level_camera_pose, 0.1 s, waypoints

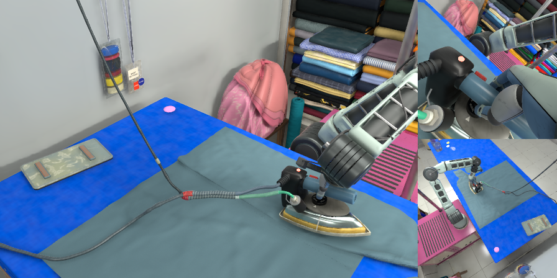R 273 650 723, -14 99 7, 45 0 89, 12, tips 14 28 103, 16 56 105, 4 49 105, -10 48 102, -24 53 91. Camera 742, 0 56 83, 100 0 0
R568662431486599507545500589012t500500500i500500500m500500500r500500500l500500500

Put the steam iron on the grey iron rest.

R568651431486599507545500589000t503533482i501480492m500491496r500496499l501497500
